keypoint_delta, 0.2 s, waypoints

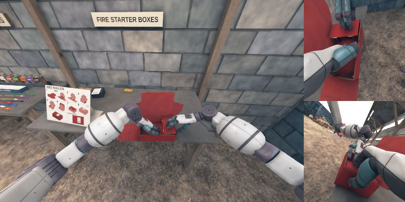R 151 596 438, -47 88 3, -88 -47 3, 51, tips 21 22 153, 30 93 154, 6 95 154. L -56 646 409, -21 94 -27, -81 -32 -49, 51, tips 78 -114 85, 38 -177 119, 6 -194 120. Base. Camera 1456, 0 62 79, 100 0 0

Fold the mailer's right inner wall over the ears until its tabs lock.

R463505505568503495563544493t500500500i500499499m500496501 L504518506490486489478496482t503501501i500501500m492507508 B500500500
